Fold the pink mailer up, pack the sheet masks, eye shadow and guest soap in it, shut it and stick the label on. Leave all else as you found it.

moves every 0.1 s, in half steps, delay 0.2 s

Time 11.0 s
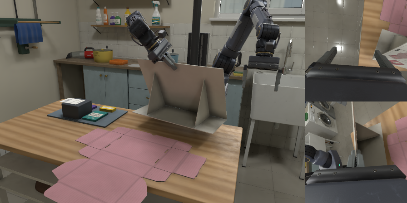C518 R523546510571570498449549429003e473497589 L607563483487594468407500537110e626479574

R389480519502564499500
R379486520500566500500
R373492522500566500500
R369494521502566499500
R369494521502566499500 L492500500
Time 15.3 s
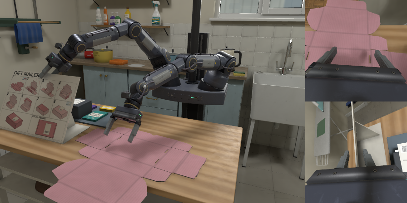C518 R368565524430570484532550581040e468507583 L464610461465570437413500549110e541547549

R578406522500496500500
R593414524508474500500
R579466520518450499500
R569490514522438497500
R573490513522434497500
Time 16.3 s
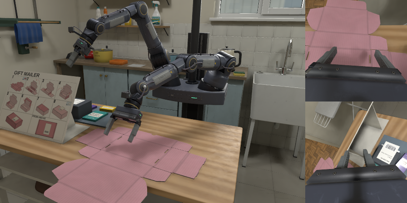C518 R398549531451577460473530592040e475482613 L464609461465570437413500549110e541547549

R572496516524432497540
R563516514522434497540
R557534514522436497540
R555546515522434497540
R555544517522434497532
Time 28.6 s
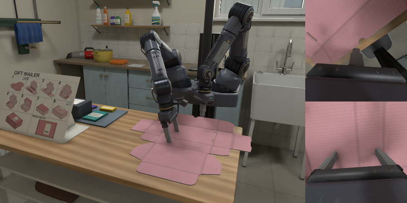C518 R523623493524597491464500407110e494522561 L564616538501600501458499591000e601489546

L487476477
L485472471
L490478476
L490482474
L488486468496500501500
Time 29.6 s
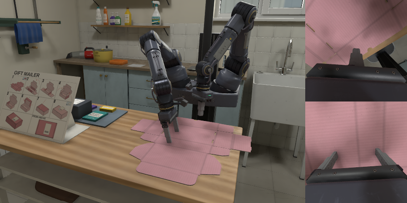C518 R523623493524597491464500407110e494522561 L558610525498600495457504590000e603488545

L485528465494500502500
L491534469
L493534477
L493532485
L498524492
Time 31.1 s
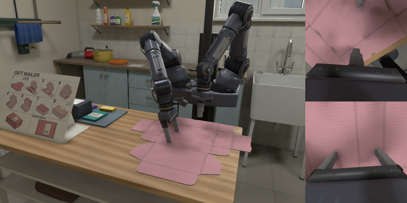C518 R523623493524597491464500407110e494522562 L558610524495599487457510590000e601486549

L501498502
hold
L502502508
L515514535510502497500
L526528563519504492500
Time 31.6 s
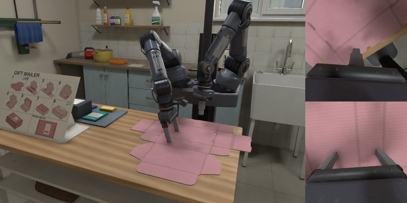C518 R523623493524597491464500407110e494522562 L560610529495599487457509590000e601485551

L528546563519504492500
L520558544513502494500
L509554522508500498500
L502540506
L498520492
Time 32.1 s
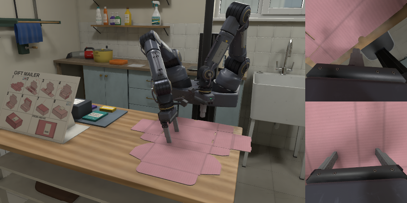C518 R523623493524597491464500407110e494522561 L565619541500600499460501591000e597489547

L495506485
L494490487
L495478489
L494470487
L493468485
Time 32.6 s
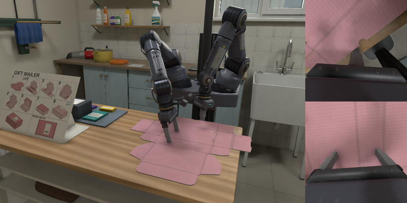C518 R523623493524597491464500407110e494522562 L565624540500600500459500591000e594492544

L493468483e533490498
L492468481
L491468478
L490470474
L490474474
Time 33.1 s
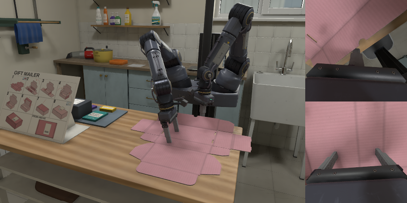C518 R523623493524597491464500407110e494522561 L563616537500600501459499591000e601490544

L487478472
L486482469496500501500
L484486463494500502500
L483492457491500505500
L481500451487500506500
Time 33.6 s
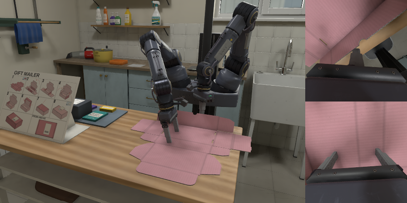C518 R523623493524597491464500407110e494522561 L561610530500600500459500591000e605489544

L480510448485500507500
L481518451485500507500
L482526455489500504500
L484532461492500502500
L488538468
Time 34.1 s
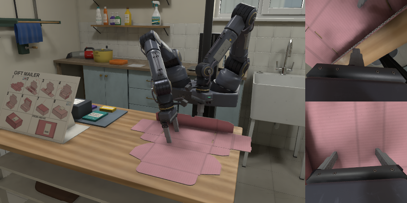C518 R523623493524597491464500407110e494522561 L556611519496599490459507591000e603490543

L490538476
L493538483
R502520508500498500500 L493542485
L496538489
L498530492
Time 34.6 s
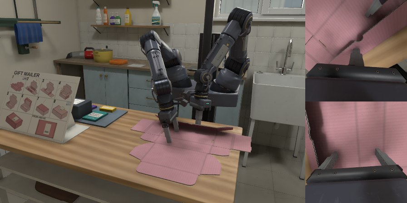C518 R523623493524597491465500406109e494523561 L554617512495599487459510591000e598495539

L501504502
L507476515
L516458539
L523452562
L527470573
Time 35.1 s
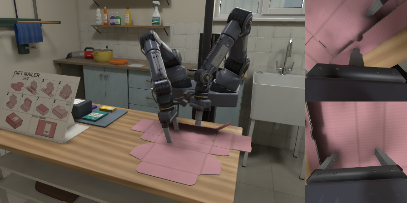C518 R523623493524597491465500406109e494522562 L554616513495599487459510591000e598494540

L525490570
L518500545
hold
hold
L501498502
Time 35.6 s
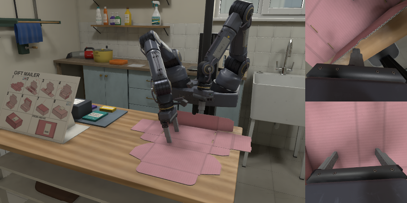C518 R523623493524597491465500406109e494522562 L560610528495599487459510591000e602485550

L509500501
L546506501504502499500
L589514496509500495500
L610522491513500494500
L609528488513500496500
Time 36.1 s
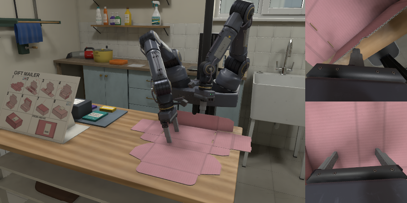C518 R523623493524597491465500406109e494522562 L563610528495599488460509591000e604485549

L597540475511500496500
L577546458509500495500
L548526439507500496500
L524498428
L497482428
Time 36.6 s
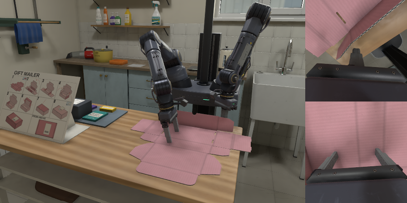C518 R523623493524597491465500406109e494522562 L589619521499600499460501592000e620490540

L479482437
L463484448
L454484460
L444486473
L437490484
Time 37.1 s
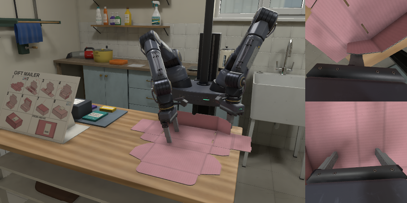C518 R523623493524597491465500406109e494522562 L588617504500600501460500591000e624495535

L437492498
L439496512
L447500527
L452502536
L465506542
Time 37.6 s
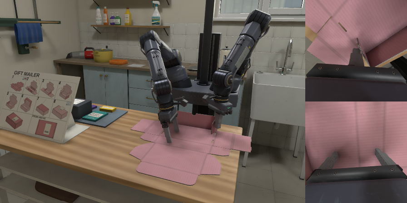C518 R523623493524597491465500406109e494522562 L573615501500600500460500591000e615497533

L474508544
L484508545
L490508541
L497504526
L502500506
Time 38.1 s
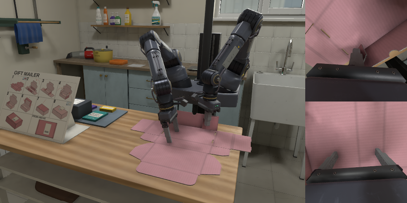C518 R523623493524597491465500406109e494522562 L564616511500600500460500591000e607496535

L509490474
L520482444
L543482435
L561486446
L570490468
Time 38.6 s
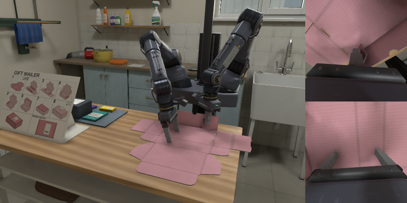C518 R523623493524597491465500406109e494522562 L566615508500600500460500591000e609496534

L569492479
L552500444e538518482
L533508396
L522514368
L517516369
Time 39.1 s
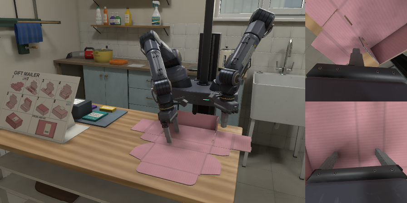C518 R523623493524597491465500406109e494522561 L582613497500600500460500592000e621497533

L501528372
L482538386
L482526434
L491508478
L498498499
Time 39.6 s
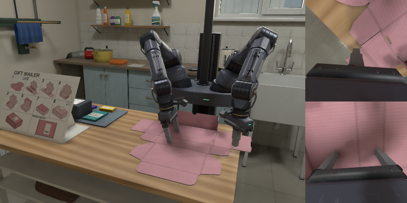C518 R523623493524597491465500406109e494522562 L583619463500600501460499591000e619518519

hold
L498502501
L497512503
L495522506
L495520506
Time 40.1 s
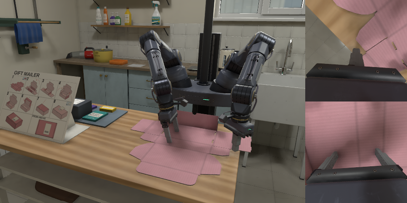C518 R523623493524597491465500406109e494522562 L582621460500600500460500591000e617521517

L495512504
L491504505
L487500506
L487498506
L489494505
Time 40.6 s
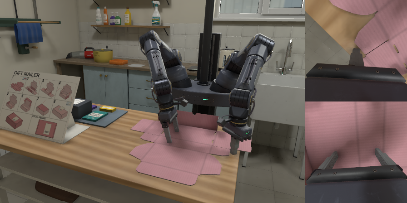C518 R523623493524597491465500406109e494522562 L581624461500600500459500591000e616523516

L488486508
L486478509
L482472510
L478470511
L474468512
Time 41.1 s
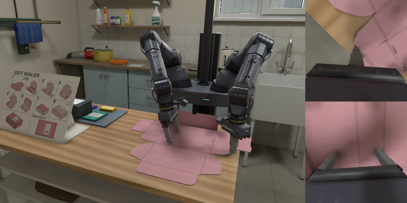C518 R523623493524597491465500406109e494522562 L581622461501600500459501591000e615521517

L471468513
L467470514
L464474517
L462478518
L460484519
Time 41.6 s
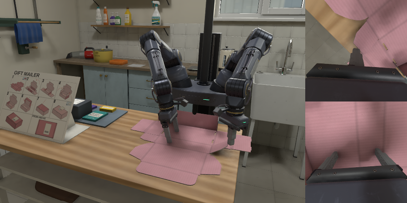C518 R523623493524597491465500406109e494522562 L578615462502600499459501591000e614517519

L456492520
L459496517
L457496517
L454498520
L452504521
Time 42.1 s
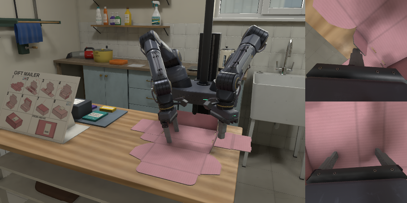C518 R523623493524597491465500406109e494522562 L568610466500600500460500591000e610514521

L454514520
L457524517
L463528516
L471532513
L476536511
